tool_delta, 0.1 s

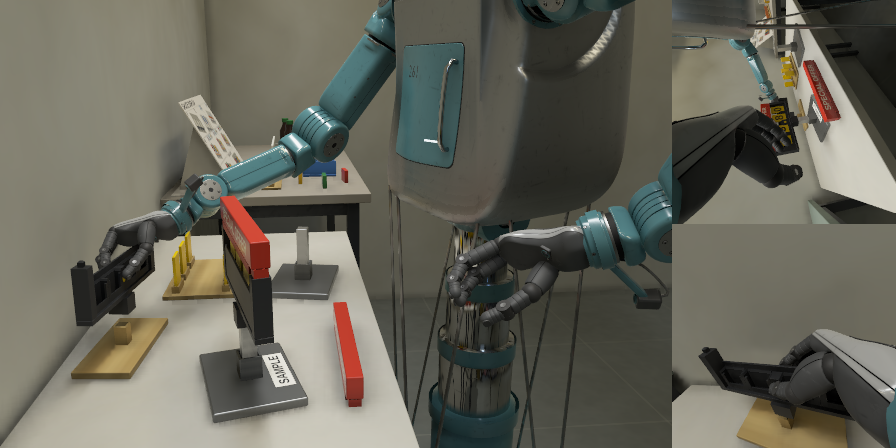R -359 325 926, -5 53 -84, -100 -4 3, 12, tips 15 33 125, 20 60 125, 4 60 125. L 159 273 645, -75 58 -32, 49 17 -85, 33, tips 15 -23 124, 21 -71 125, 4 -71 125. Base. Camera 1216, 0 26 97, 100 1 0

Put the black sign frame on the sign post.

R496483446489512490488t502520493i500488495m501493497 L500500499500500500501t500500500i500500500m500500500 B500500500
